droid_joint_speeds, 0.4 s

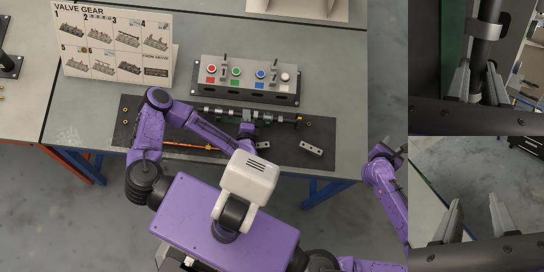R joints 90 75 67 113 3 59 73, 595 -384 114, 79 -21 -57, -26 -97 0, 39. L joints 67 29 73 114 -42 128 159, 492 108 47, 81 32 -49, 47 15 87, 22. Torso joints 809. Base. Camera -54 6 1448, 28 14 -95, 45 -89 0

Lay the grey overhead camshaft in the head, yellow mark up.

[0.00, 0.00, 0.00, -0.01, 0.00, 0.00, 0.00, 0.58, 0.24, 0.25, 0.36, 0.06, 0.36, -0.33, -0.20, 1.00, 0.001, 0.000, 0.000, 0.000]
